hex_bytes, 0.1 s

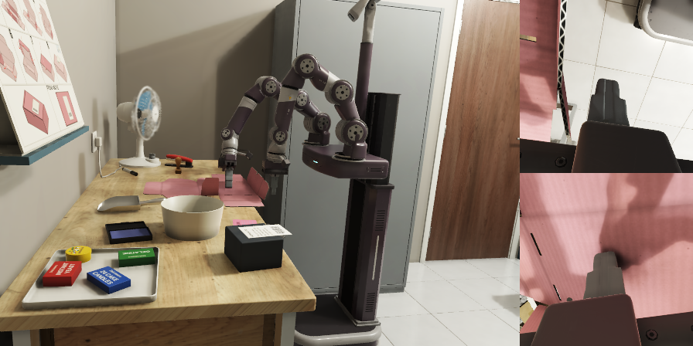R -108 404 1668, 5 88 -47, -18 47 86, 0. L 72 392 1563, -4 100 1, 98 4 22, 0. Base. Camera 1281, 1 20 98, 100 -6 0

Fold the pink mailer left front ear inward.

800800800800800800FF179B7AA80C800800800FFF800800800
